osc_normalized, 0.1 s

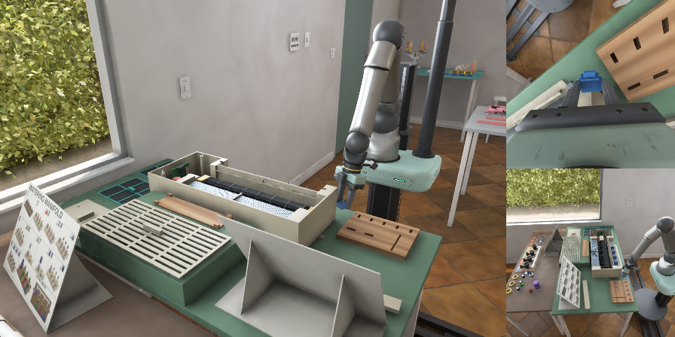R 402 -4 49, 15 -9 -98, 51 86 1, 40. Base. Camera 1522 414 688, -74 -54 -40, -58 82 -2

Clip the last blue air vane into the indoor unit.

[-0.003, 0.001, 0.141, 0.000, 0.000, 0.000, 0.45, 0.000, 0.000, 0.000]
